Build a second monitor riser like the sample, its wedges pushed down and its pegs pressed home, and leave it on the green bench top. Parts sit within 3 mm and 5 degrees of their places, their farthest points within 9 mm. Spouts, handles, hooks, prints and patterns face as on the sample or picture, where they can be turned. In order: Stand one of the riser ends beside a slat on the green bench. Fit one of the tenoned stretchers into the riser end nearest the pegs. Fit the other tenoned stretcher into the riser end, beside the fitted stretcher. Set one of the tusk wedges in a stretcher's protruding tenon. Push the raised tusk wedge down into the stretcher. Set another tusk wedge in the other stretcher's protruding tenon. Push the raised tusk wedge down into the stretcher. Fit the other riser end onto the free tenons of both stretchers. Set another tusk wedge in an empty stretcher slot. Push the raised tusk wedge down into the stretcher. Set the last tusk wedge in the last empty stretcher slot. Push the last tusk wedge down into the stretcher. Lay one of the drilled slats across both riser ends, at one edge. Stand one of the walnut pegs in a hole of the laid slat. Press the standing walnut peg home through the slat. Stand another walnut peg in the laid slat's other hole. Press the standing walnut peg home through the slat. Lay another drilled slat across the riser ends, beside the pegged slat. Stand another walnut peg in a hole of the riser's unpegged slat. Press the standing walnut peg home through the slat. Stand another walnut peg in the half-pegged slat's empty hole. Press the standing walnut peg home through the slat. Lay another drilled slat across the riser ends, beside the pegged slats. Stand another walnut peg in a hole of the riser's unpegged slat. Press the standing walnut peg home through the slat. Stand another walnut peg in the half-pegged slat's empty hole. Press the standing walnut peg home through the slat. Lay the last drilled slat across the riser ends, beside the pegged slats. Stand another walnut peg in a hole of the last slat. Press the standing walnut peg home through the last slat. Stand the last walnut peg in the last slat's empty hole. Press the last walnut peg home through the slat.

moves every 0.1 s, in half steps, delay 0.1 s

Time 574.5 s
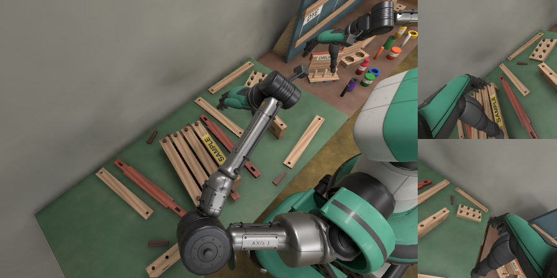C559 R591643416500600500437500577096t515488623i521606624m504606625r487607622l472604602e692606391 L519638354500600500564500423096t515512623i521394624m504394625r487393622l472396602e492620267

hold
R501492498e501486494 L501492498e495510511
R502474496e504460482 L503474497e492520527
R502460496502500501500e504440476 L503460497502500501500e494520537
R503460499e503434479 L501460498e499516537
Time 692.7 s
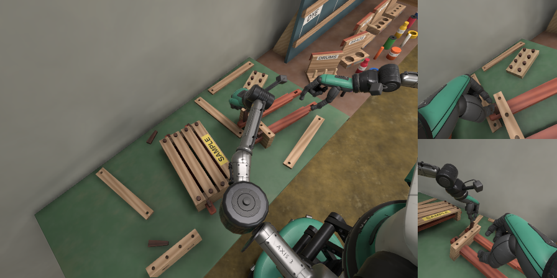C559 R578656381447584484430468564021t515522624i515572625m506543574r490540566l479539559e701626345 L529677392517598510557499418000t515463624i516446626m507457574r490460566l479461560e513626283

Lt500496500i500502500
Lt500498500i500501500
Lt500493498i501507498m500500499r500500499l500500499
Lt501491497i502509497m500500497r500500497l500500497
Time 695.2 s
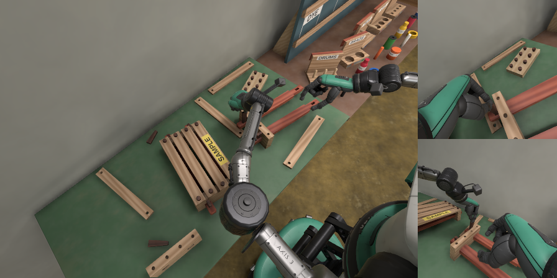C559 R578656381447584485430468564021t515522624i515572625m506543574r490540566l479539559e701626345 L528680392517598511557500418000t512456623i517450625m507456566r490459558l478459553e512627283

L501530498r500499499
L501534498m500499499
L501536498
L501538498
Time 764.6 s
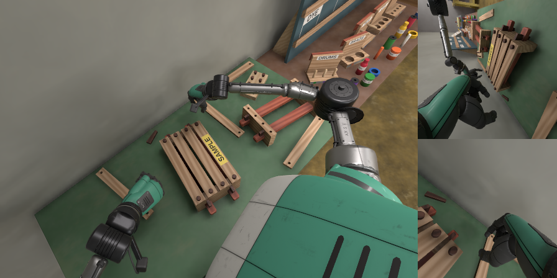C559 R478679398499600509428493569017t514525625i516569626m506544574r490540566l479540559e583630359 L448655306451568555420491441019t515477624i516429626m506456574r490460566l479461559e423622187

R399514472512482488500e396496497
R399516470512482488500e397496489
R402520469512482488500e399502481
R405528466512482488500e400510473
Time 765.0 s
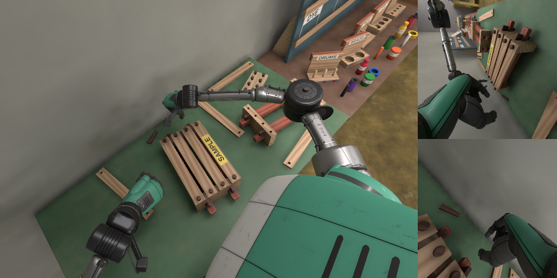C559 R456683392506598517419495559017t515525625i515569626m506544574r490540566l479540559e560630358 L448655306451568555420491441019t515477624i516429626m506456574r490460566l479461559e423622187

R408532461512482488500e400514464
R412540456512482488500e406518456
R423542457511482490500e420520453
R442540463510486491500e436520458
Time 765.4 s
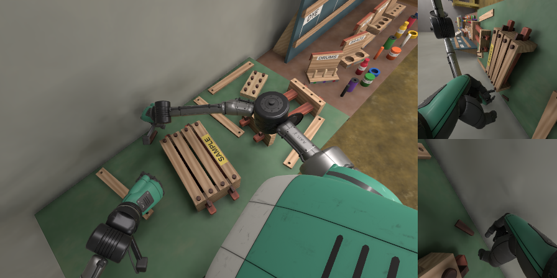C559 R438689385513596526412499548017t515525625i515569626m506544574r490540566l479540559e538632351 L448655306451568555420491441019t515477624i516429626m506456574r490460566l479461559e423622187

R461530474507490494500
R482516486
hold
hold
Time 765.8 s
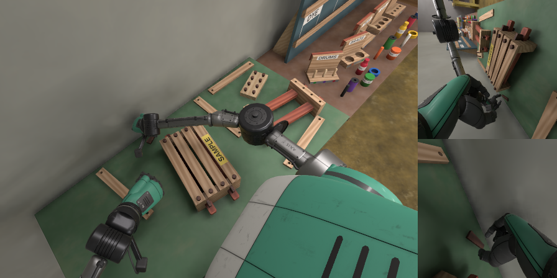C559 R429695379515594531409501541017t515525625i515569626m506544574r490540566l479540559e528636344 L447655306451568555420491441019t515477624i516429626m506456574r490460566l479461559e423622187

hold
R497516507
R492532514502500501500
R494540513
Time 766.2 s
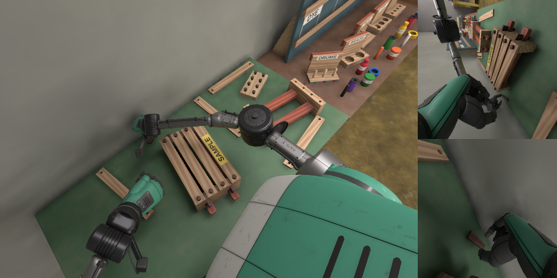C559 R429698380515594532409501541017t515525625i515569626m506544574r490540566l479540559e527637343 L448655306451568555420491441019t515477624i516429626m506456574r490460566l479461559e423622187

R498538510t500503500i500495500
R501526507t500506500i501492500
R501514503
Rt500505500i501492500
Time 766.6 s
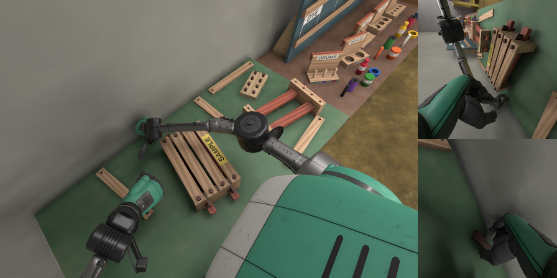C559 R428704382515594532409500541012t515527625i515565626m506544574r490540566l479540559e525641341 L447655306451568555420491441019t515477624i516429626m506456574r490460566l479461559e423622187

Rt500505500i501492499
Rt500505500i501491499
R503504499t500502499i501494498
Rt501507498i502490497m500500498r500500498l500500499
